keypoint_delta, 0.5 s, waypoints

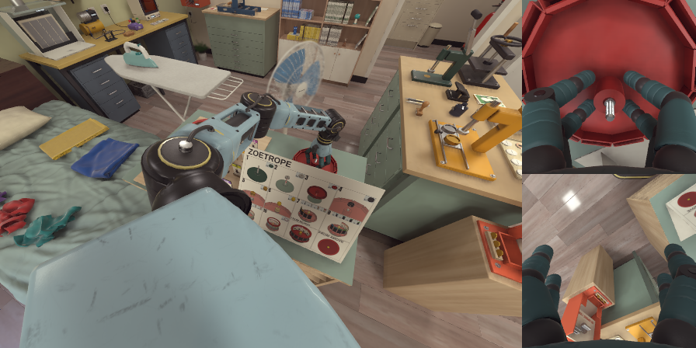R 423 266 -68, 0 100 0, -52 0 85, 112, tips 19 -66 131, 19 66 131, -19 66 131, -19 -66 131. L 242 604 499, -2 100 -1, 50 0 -87, 28, tips 18 23 131, 19 -22 131, -19 -22 131, -19 22 131. Base. Head 59 54. Camera 670, 0 81 59, 100 0 0

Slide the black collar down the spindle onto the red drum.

R500500500500500500500500500 L489427501503499496498499504t500502500i500497500m500497500r500503500 B500500500 E499500
